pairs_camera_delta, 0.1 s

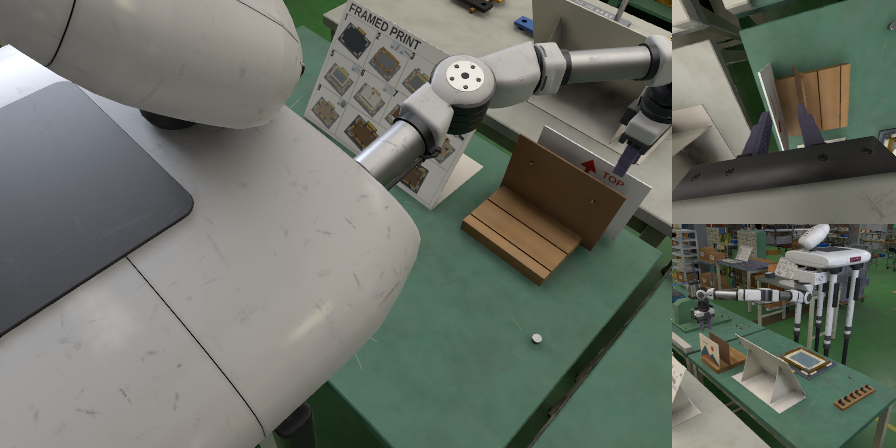R 530 -111 984, -1 61 79, -72 55 -43, 36. Base. Camera 931, 1 -61 -80

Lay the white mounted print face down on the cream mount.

position x=+0 y=-7 z=+17 rotation rx=+0.0 ry=+0.2 rz=+0.2 | base forward=+0 left=+0 turn_left=+0.0
